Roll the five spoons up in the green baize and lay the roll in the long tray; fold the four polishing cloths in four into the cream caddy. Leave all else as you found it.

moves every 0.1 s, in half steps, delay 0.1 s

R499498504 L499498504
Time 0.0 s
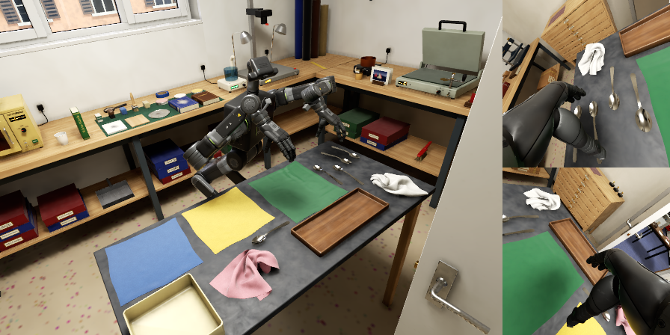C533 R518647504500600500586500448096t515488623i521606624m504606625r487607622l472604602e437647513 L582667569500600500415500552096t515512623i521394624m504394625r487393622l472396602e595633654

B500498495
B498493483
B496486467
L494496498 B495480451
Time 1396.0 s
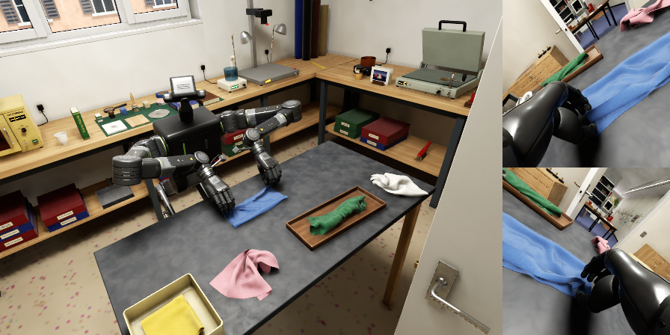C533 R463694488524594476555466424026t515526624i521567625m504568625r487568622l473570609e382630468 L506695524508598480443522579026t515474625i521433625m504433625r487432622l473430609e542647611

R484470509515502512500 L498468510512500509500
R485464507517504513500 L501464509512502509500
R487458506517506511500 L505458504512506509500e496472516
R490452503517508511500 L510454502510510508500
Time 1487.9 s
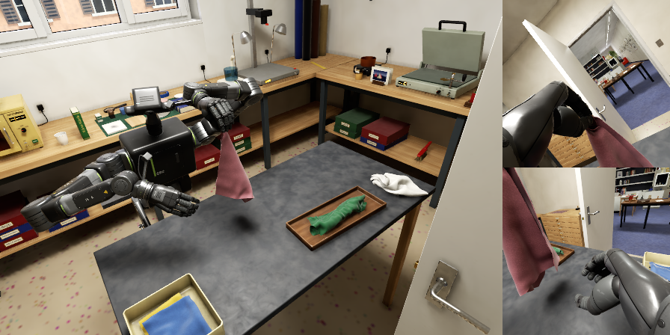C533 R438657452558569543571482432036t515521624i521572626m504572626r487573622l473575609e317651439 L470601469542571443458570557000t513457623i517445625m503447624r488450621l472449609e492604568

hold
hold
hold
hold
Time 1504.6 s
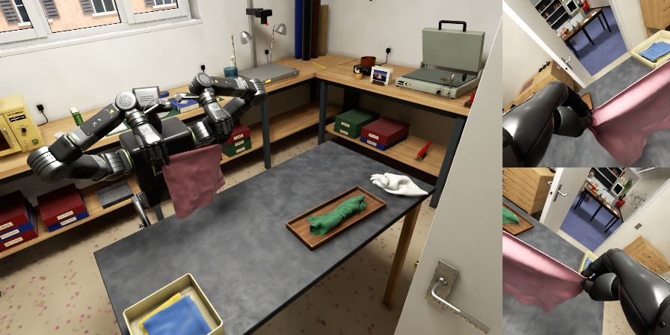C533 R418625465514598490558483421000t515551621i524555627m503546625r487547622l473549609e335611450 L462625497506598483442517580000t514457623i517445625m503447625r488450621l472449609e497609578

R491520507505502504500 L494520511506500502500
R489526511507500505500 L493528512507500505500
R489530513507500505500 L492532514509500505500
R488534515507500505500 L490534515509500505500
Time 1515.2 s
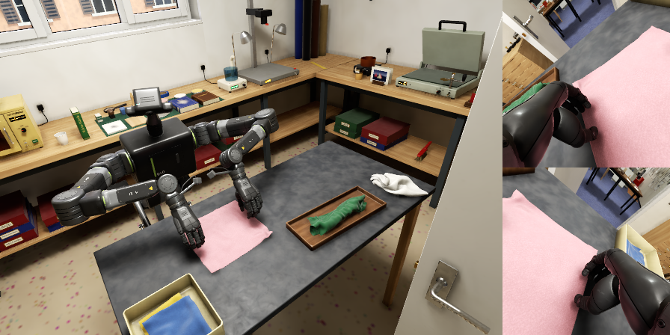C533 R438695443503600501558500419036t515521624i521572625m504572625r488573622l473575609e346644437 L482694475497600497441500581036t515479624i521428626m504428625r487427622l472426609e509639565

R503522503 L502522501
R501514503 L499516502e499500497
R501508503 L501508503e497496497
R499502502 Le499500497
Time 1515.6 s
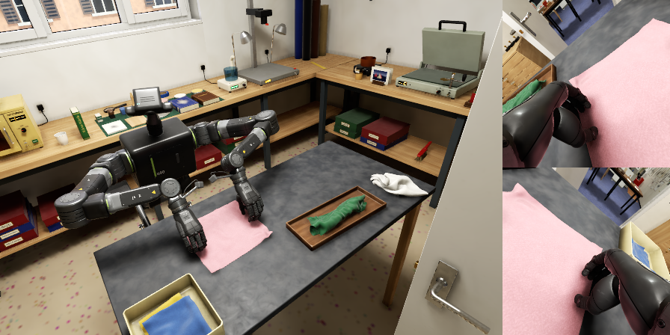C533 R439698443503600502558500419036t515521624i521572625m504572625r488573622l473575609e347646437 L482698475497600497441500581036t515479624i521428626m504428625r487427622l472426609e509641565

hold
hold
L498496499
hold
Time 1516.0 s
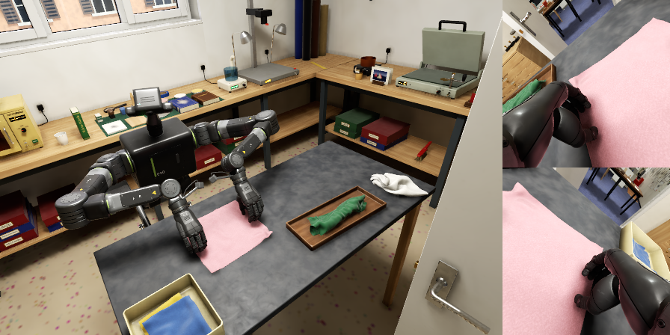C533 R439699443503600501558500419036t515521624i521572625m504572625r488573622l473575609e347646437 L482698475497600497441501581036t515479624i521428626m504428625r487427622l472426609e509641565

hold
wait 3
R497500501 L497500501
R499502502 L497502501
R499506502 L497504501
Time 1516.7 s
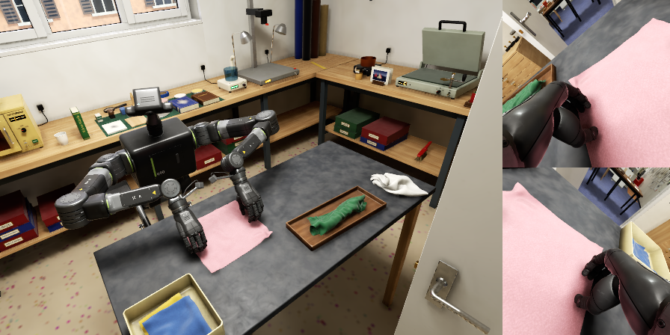C533 R439699443503600501558500419036t515521624i521572625m504572625r488573622l473575609e347647437 L482699475497600497441501581036t515479624i521428626m504428625r487427622l472426609e509641564

R500506500 L497506501
hold
R497500501
hold
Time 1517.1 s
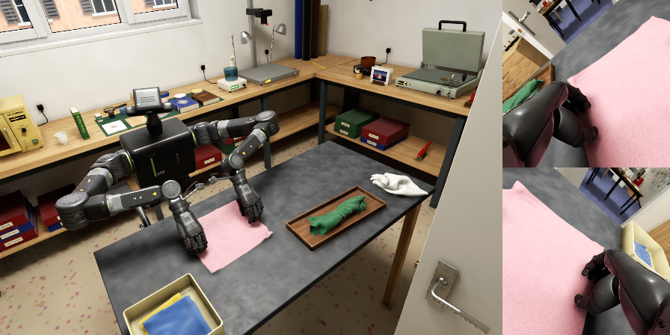C533 R439700443503600501558500419036t515521624i521572625m504572625r488573622l473575609e347647437 L482700474497600497441501581036t515479624i521428626m504428625r487427622l472426609e509641564

hold
hold
R499500502 L500500500
R499502502 L500502500
R499504502 L499504502
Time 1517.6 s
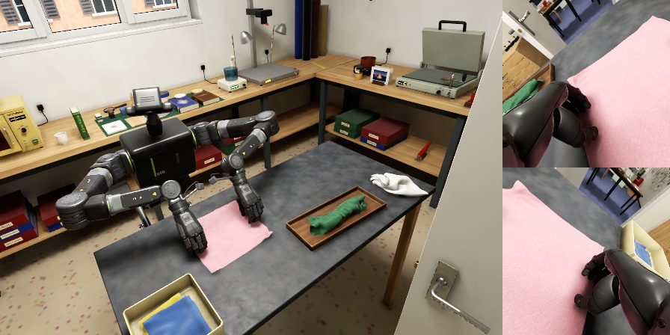C533 R439700443503600501558499419036t515521624i521572625m504572625r488573622l473575609e347647437 L482700474497600497441501581036t515479624i521428626m504428625r487427622l472426609e509641564

R499506502 L497506501
L497506501
hold
Rt501501500m500501500 L499506502
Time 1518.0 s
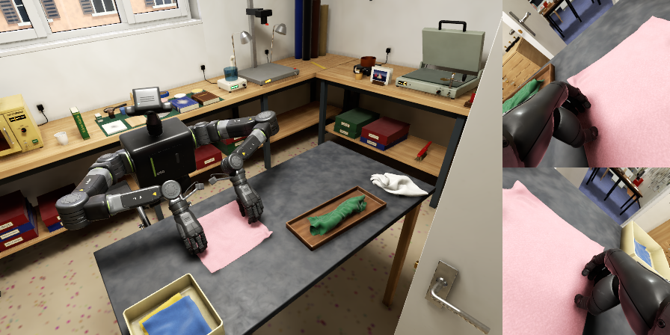C533 R439700443503600501558499419037t515521624i521572625m504572625r488573622l473575609e347648437 L482700474498600497441501581036t515479624i521428625m504428625r487427622l472426609e509642564

hold
Lm500499501
Lt500499501
Rt501506500i500495500m500495500r500495500l500495500 Lt500495501i500505500m500504501r500505500l500506500
Rt500510500i500490500m500490500 Lt500490500m500504500
Rt501513498i500494499m500498500r500495500l500495500 Lt500494500i500506500m500505500r500505500
Rt502526492i500488496m500495498r500495500l500495500 L499506502t500493500i500506500m500505500r500505500l500505500
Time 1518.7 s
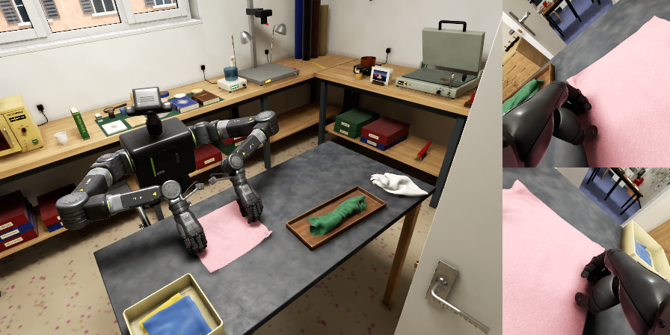C533 R439700443503600502558500419022t515528624i521565625m504565625r488568622l473570609e347648437 L482700474497600497441501581026t514474625i521432626m504432625r487432622l472431609e509642564

Rt504534486i499483494m500492497r500493500l500493500 Lt501495500i500505500m500505500r500505500
R497504501t503527488 L499504502t501498499i500501500m500499500r500505500l500504500
Rt502515493 Lt502484496i500508498m500504499r500506500l500506500
R497504501t502514493i500487495m500496499r500497500l500497500 Lt503474491i499513496m500507498r500505500
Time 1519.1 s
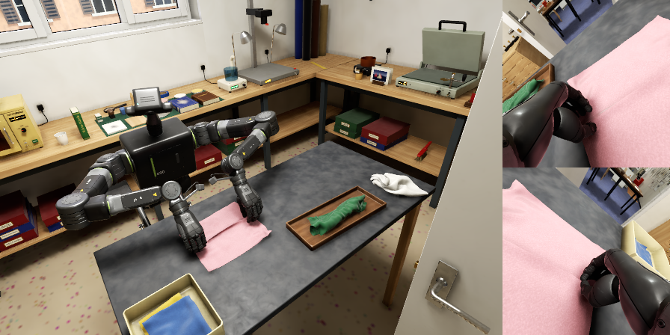C533 R439701443503600501559499419000t516547618i520560623m504560623r488562622l473564609e347648436 L482700474497600497441500581020t515471624i521436626m504435625r487437622l472435609e509642564

Rt502512495i500487496r500497500l499497500 Lt504469487i499517494m500509497
Rt501509497i500489497m500496500r500497500 L499502502t502481491i499511496r500502500l501502500
Rt500504499i500491498m500498500r500497500l500497500 L499502502t501491497i500507498m500502500r500502500l501502500
R499506502500500500500t500500501i500493499m500498501 Lt500498500i500504499m500499502r500502500
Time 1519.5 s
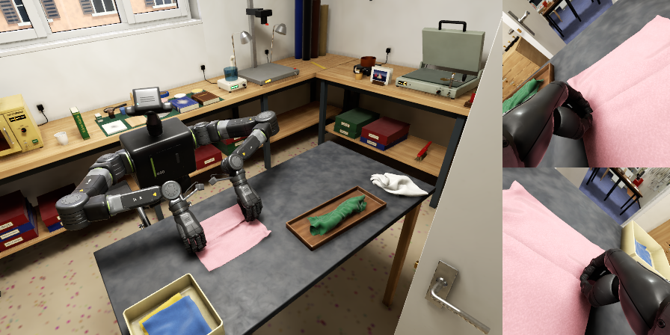C533 R439701443503600501558499419000t516547619i521559624m504559623r488558622l472560609e347648436 L482700474497600497441501581000t516455620i520443624m504443622r487442622l473440609e509642564

Rt500497502i500495499m500499501r500498500l500497500 L499504502t500501501i500503500m500498502r500502500l500502500
Rt499495503i500497500m500500501r500498500 Lt500503502m500499501r500503500l500502500
Rt499495503r500498500l500498500 L499506502t500504502i500502500l500502500
Rt499495502i500500501r500498500 Lt500504502i500501500m500499501l500502500
Rt499496501l500498500 L499506502t500503501r500501500
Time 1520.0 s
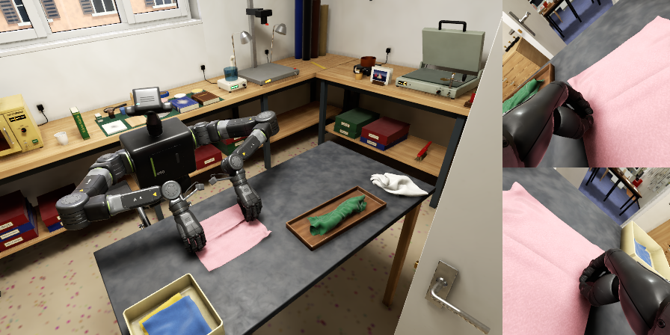C533 R439700443504600501558498419000t516543622i521556624m504558624r488555622l472557609e347648436 L482700474498600497441501581000t515458622i521444624m504442624r487445622l473443609e509642564

Rt499496501m500500501r500498500 Lt500503501i500499501
Ri500501500 Lr500501500l500501500
Rt500497501 Lt500503501
R497506503i500502500m500501501
L499504504
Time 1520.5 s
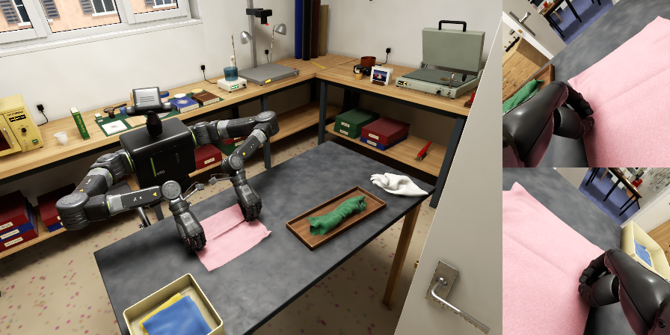C533 R439700443504600501558499419002t516540623i521556624m504557624r488553622l472555609e347648436 L482700474497600497441501581002t515461623i521445625m504443624r487447622l472445609e509642564

Rt499497501
Ri500501501
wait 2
Rt500504499i500498499m500499500 Lt500494498i500503499m500501500
R497506501t501516494i500492497m500496499 Lt502483494i500509497m500504499
Rt503527487i499486494m501493497 Lt503472486i499515493m500507497r500501500
R497504501t504527485i499485493m501493497l500499500 Lt504472485i499516493m500507497l500501500
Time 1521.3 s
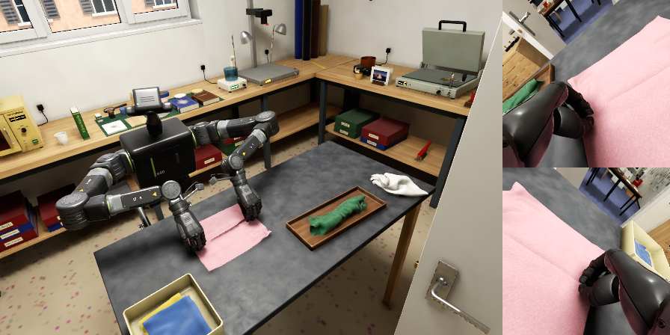C533 R439701443503600501558499419000t516545621i521554624m504555624r488553622l472555609e347648436 L482700474498600497441501581000t516458623i521445625m504445624r487447622l472445609e509642564

Rt504522488i499486494r500499500 Lt504472485m501506498
R497504501 Lm501505498r500501500
Ri498485493m500493497l500499500 Lm501505498r500501500l500501500
Rt504520489r500499500 L497506501t504472485i498518492m500506497l500502500
Ri498484493 Lr500501500
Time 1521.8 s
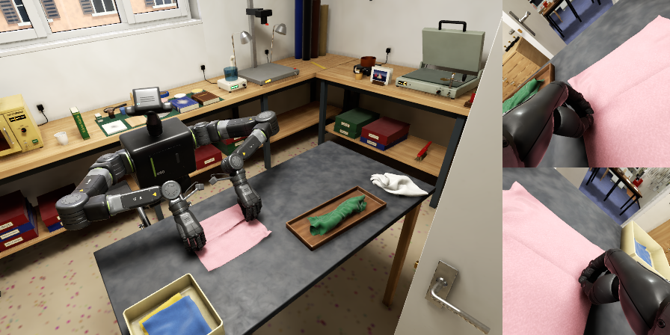C533 R439700443503600501558499419000t515549620i521554624m505555624r488552622l473554609e347648436 L482700474497600497441501581000t516457622i521445625m505446623r487448622l472446609e509642564

L497504501
R498506499
Rl500499500
hold
Rt505521488
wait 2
R496504500 L499502502
R496500500 L499498502
R498494499502500501500 L499494502
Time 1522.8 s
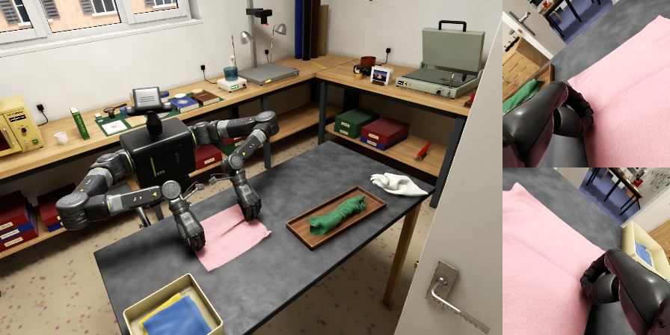C533 R439700443504600501559499419000t514549620i518555625m504554624r488551622l473553609e347648436 L482700474497600497441501581000t515457622i521445625m504447623r487449622l472448609e509642564

R498488499 L499486502
R498480499 L497478501r500501500
R497472503 L497472501502500501500
R497468501502500501500 L497468501t504472485
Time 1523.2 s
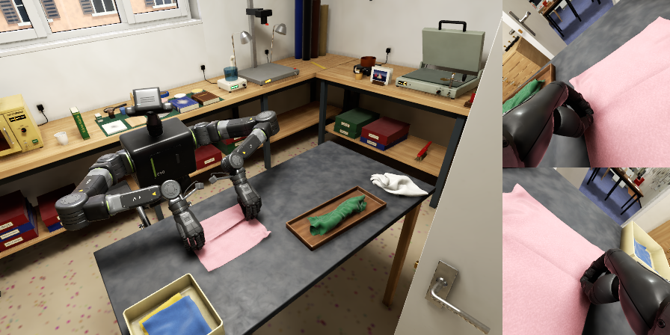C533 R439699443503600502559500419000t515549620i518556625m504555624r488551622l473553609e347647436 L482698474497600497441501581000t515456622i521445625m504447623r487449622l472448609e509641564

R497464501 L499464502
R499460502 L499460502
R499454504e499476504 L497456501e492476503
R499452504e496470505 L497452501
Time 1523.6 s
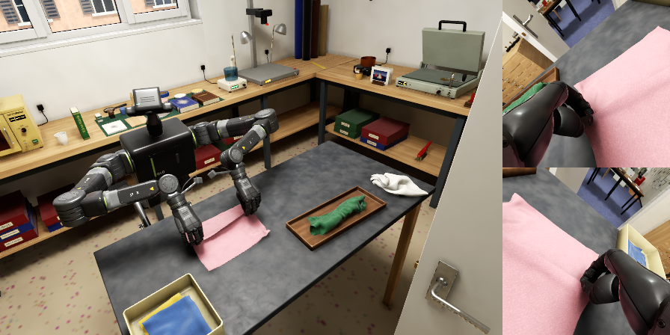C533 R439691443503600503559501419000t515549620i518556625m504555624r488551622l473553609e347643437 L482691475497600498441499581000t515456622i521445625m504446623r487450622l472448609e508637565

R497452503 L497452503
R497452503 L497452503
R497452503 L496452505
R495452507 L493452506
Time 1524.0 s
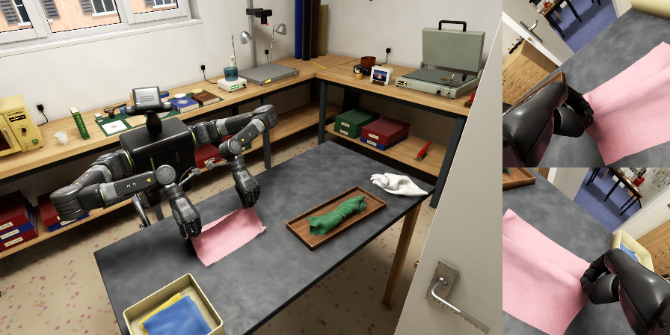C533 R438682444503600503559501419000t515549620i518556625m504555624r488551622l473553609e346638438 L482682475497600498441499581000t515456622i521445625m504446623r487450622l472448609e507633566

R492454510 L492452510
R491452512 L491452512
R489452513 L491452514
R488454515 L488456515
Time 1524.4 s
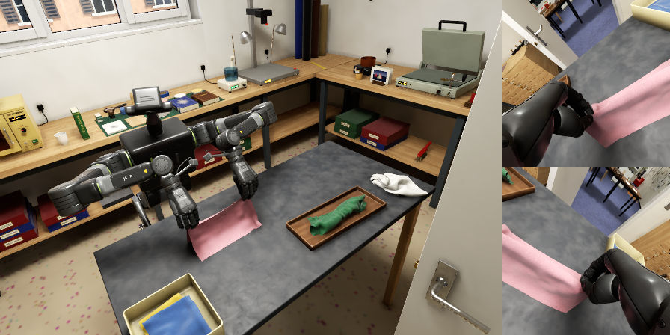C533 R437674445503600503559501419000t515549620i518556625m504555624r488551622l473553609e346635439 L481674476497600498441500581000t515456622i521445625m504446623r487450622l472448609e506630567

R487458517 L485458516e492474510
R484464520 L483464522e494480511
R481470527 L480468525e495482513
R477476532 L478476530
